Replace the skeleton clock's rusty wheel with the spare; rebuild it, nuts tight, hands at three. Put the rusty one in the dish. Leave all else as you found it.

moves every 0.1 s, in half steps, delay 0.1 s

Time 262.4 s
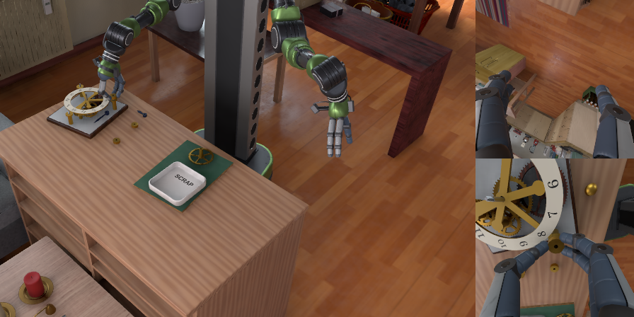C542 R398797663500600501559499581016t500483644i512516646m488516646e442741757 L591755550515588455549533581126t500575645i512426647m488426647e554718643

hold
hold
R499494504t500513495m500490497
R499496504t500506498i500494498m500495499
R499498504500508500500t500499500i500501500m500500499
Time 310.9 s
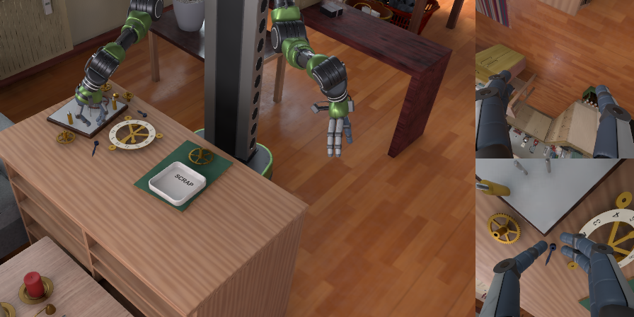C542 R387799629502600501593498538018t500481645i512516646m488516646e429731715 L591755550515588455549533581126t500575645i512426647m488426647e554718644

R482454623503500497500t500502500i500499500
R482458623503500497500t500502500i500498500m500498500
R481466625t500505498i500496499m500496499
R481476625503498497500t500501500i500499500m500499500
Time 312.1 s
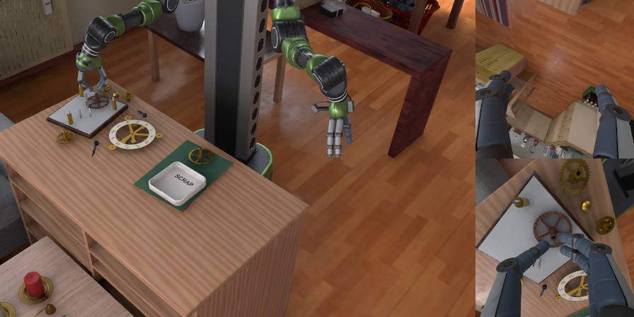C542 R380795672506600503592494538015t500483645i512515647m488515647e439741751 L591755550515588455549533581126t500575645i512426647m488426647e554718643

hold
R498514501
R496530501
R496542501
R498546501
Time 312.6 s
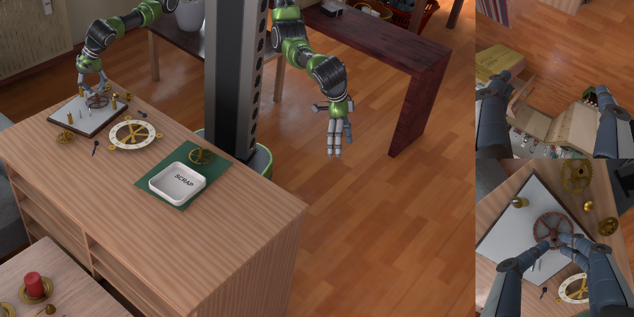C542 R380798672506600503592494538015t500483645i512516647m488515647e439741751 L591755550515588455549533581126t500575645i512426647m488426647e554718643

R499540504
R499528504
R499514504
R500506502
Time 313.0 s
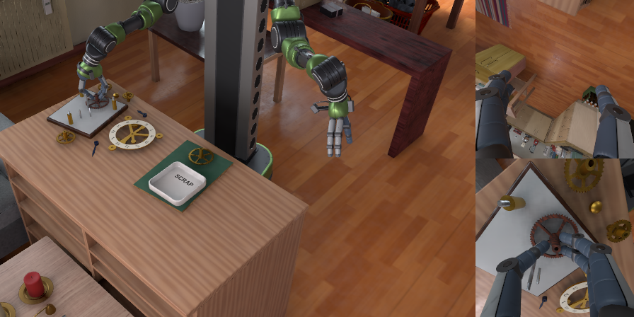C542 R380805672506600503592494538015t500483645i512516647m488515647e439741751 L591755550515588455549533581126t500575645i512426647m488426647e554718643

hold
Rt500504500i500495500m500496500
Rt500505500i500494500m500495500
Rt500505500m500495500
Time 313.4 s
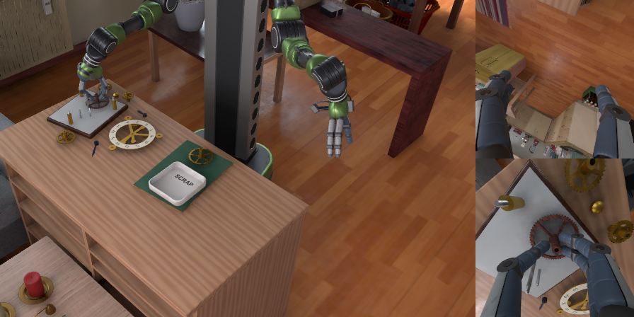C542 R380806672506600503592494538011t500485646i512514647m488514647e439741751 L591755550515588455549533581126t500575645i512426647m488426647e554718643

Rt500505500i500494500m500495500
Rt500500499i500494500m500494500
Rt500501499i500497499m500499499
Rt500505498i500497498m500497498
Rt500509497i500495497m500494497
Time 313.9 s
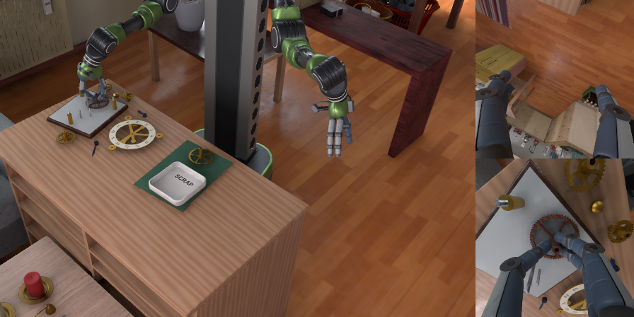C542 R380805672506600503592494538004t500487645i512508647m488509647e439741751 L591755550515588455549533581126t500575645i512426647m488426647e554718643

Rt500512496i500493497m500492497
Rt500508497i500496498m500495498
hold
Ri500495498m500495498
hold
Rt500508497
Rt500510496i500493497m500493497
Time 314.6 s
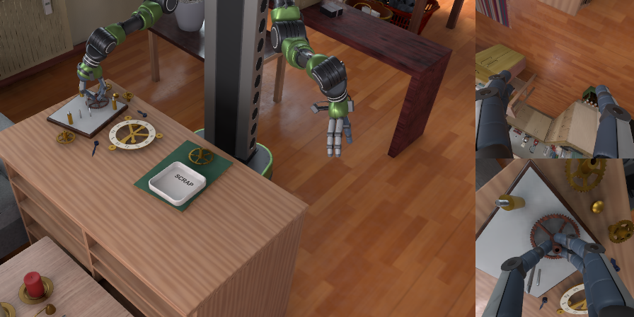C542 R380806672506600503592494538001t500489645i512507646m488508646e439741751 L591755550515588455549533581126t500575645i512426647m488426647e554718643

R499494504
R499490504
R499486504
R500484502
R500480502
R500480502
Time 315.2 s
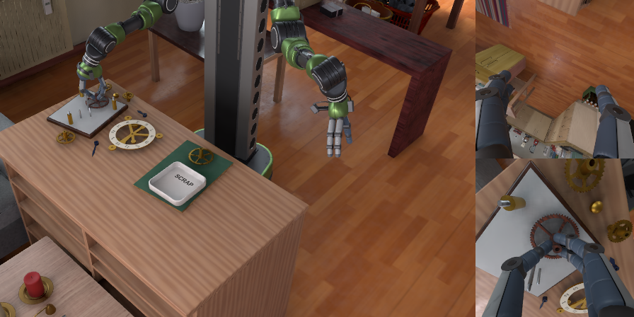C542 R380805672506600503592494538001t500489645i512507646m488508646e439741751 L590755550515588455549533581126t500575645i512426647m488426647e554718643

R500480502
R500474502
R500474502
R500476502
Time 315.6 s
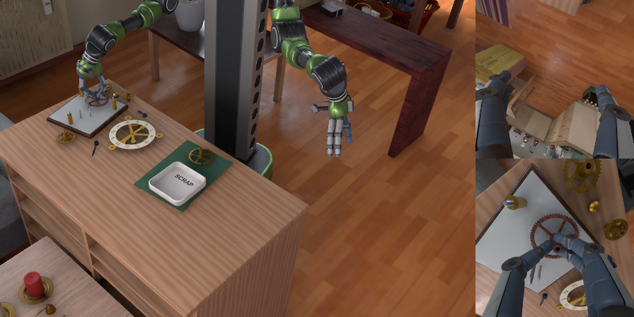C542 R380802672506600503592494538001t500490645i512507646m488508646e439741751 L590754550515588455549533581126t500575645i512426647m488426647e554718643

R500480502
R500482502
R500482502
R500482502
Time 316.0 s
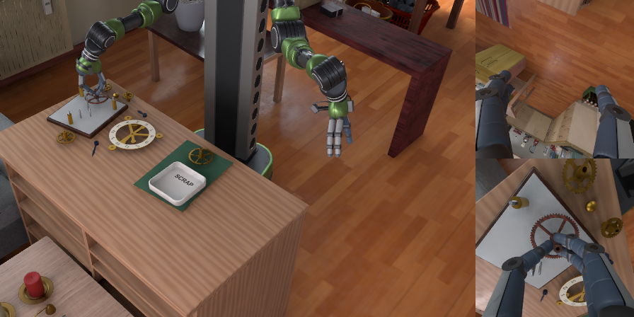C542 R380799672506600503592494538000t500490645i512507646m488508646e439741751 L590755550515588455549533581126t500575645i512426647m488426647e554718643

R500482502
R500482502
R500482502
R501482502
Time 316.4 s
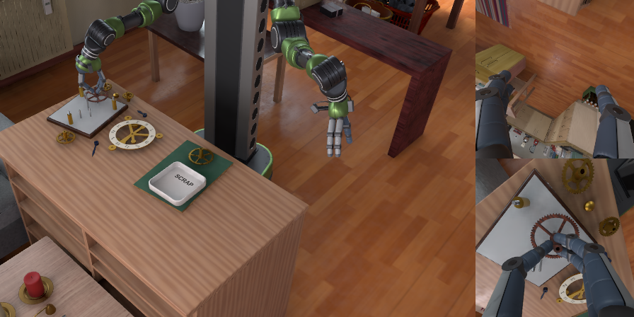C542 R380797672506600503592494538000t500490645i512507646m488508646e439741751 L590755550515588455549533581126t500575645i512426647m488426647e554718643

R501484504
R501488504
R499492504
R500500502
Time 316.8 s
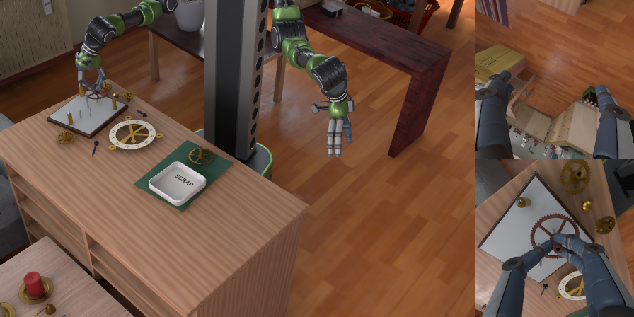C542 R380794672506600503592494538000t500490645i512507646m488508646e439741751 L591755550515588455549533581126t500575645i512426647m488426647e554718643

hold
hold
hold
R499480504
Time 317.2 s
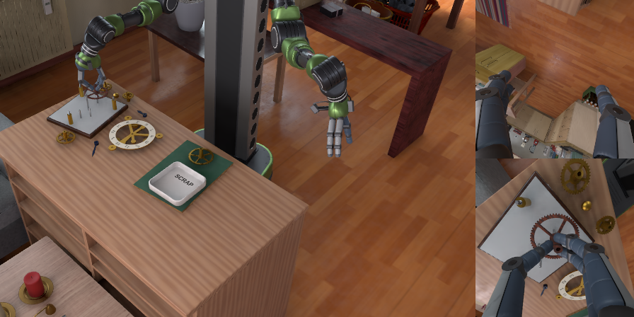C542 R380794672506600503592494538000t500490645i512507646m488508646e439741751 L591755550515588455549533581126t500575645i512426647m488426647e554718643

R500462502
R501444494500498500500
R505440481
R510454455500494500500
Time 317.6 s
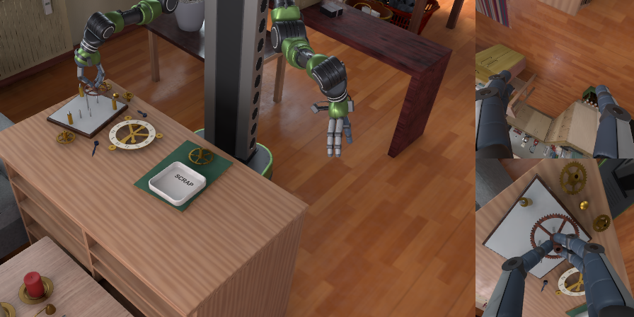C542 R380789672506600503592494539000t500490645i512507646m488508646e439741750 L591755550515588455549533581126t500575645i512426647m488426647e554718643

R516474430500492500500
R524490407500490500500
R527496393500490500500
R528496387498490500500
